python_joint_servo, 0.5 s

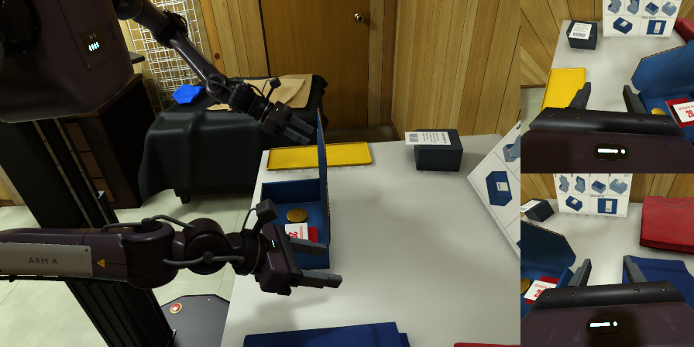R joints -24 21 2 108 -17 -19 19, 502 -247 949, 84 21 -50, 24 -97 0, 60. L joints 6 62 -57 110 18 -26 56, 495 223 949, 82 -20 -54, -23 -97 1, 59. Torso joints 884. Base. Camera 486 -655 1405, -13 83 -54, 99 6 -15
right.servo_j([-0.412, 0.361, 0.035, 1.880, -0.294, -0.336, 0.339])
right.gripper.move(0.060)
left.servo_j([0.109, 1.088, -0.995, 1.924, 0.320, -0.453, 0.975])
left.gripper.move(0.059)
torso.move(0.884)
base.move(0.000, 0.000, 0.000)

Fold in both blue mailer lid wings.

right.servo_j([-0.413, 0.361, 0.035, 1.881, -0.294, -0.337, 0.339])
left.servo_j([0.120, 1.100, -0.986, 1.865, 0.311, -0.339, 0.978])
